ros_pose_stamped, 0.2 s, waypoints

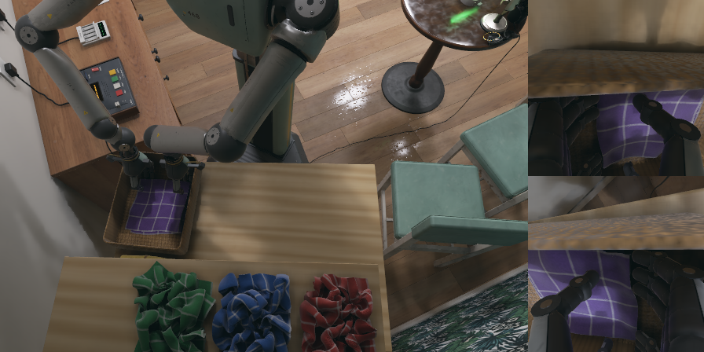R 474 -192 782, 20 8 -98, -91 -36 -21, 39, tips 0 -29 145, 23 27 146, 0 28 146, -23 28 146. L 416 -56 782, 19 8 -98, 91 35 21, 40, tips 0 29 145, 23 -27 147, 0 -28 147, -23 -27 147. Base. Camera 677 452 2008, -32 -20 -93, -47 88 -3
right_pose: {position: {x: 0.4739, y: -0.1921, z: 0.7816}, orientation: {x: -0.823, y: 0.558, z: -0.059, w: 0.090}}
right_gripper: {position: 0.0392}
right_thumb: {thumb_x: 0.0000, thumb_y: -0.0293, thumb_z: 0.1449}
right_index: {index_x: 0.0230, index_y: 0.0273, index_z: 0.1465}
right_middle: {middle_x: 0.0000, middle_y: 0.0276, middle_z: 0.1464}
right_ring: {ring_x: -0.0230, ring_y: 0.0277, ring_z: 0.1464}
left_pose: {position: {x: 0.4160, y: -0.0561, z: 0.7817}, orientation: {x: 0.562, y: 0.821, z: 0.088, w: 0.057}}
left_gripper: {position: 0.0395}
left_thumb: {thumb_x: 0.0000, thumb_y: 0.0295, thumb_z: 0.1453}
left_index: {index_x: 0.0230, index_y: -0.0268, index_z: 0.1465}
left_middle: {middle_x: 0.0000, middle_y: -0.0277, middle_z: 0.1466}
left_ring: {ring_x: -0.0230, ring_y: -0.0274, ring_z: 0.1466}
base: {forward: 0.0000, left: 0.0000, turn_left: 0.000}

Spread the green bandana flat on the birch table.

right_pose: {position: {x: 0.4713, y: -0.1928, z: 0.7869}, orientation: {x: -0.824, y: 0.558, z: -0.055, w: 0.079}}
right_gripper: {position: 0.0400}
right_thumb: {thumb_x: 0.0000, thumb_y: -0.0295, thumb_z: 0.1446}
right_index: {index_x: 0.0230, index_y: 0.0278, index_z: 0.1464}
right_middle: {middle_x: 0.0000, middle_y: 0.0273, middle_z: 0.1464}
right_ring: {ring_x: -0.0230, ring_y: 0.0283, ring_z: 0.1464}
left_pose: {position: {x: 0.4139, y: -0.0571, z: 0.7870}, orientation: {x: 0.562, y: 0.821, z: 0.079, w: 0.051}}
left_gripper: {position: 0.0398}
left_thumb: {thumb_x: 0.0000, thumb_y: 0.0294, thumb_z: 0.1451}
left_index: {index_x: 0.0230, index_y: -0.0277, index_z: 0.1464}
left_middle: {middle_x: 0.0000, middle_y: -0.0280, middle_z: 0.1465}
left_ring: {ring_x: -0.0230, ring_y: -0.0279, ring_z: 0.1466}
base: {forward: 0.0000, left: -0.0001, turn_left: 0.000}
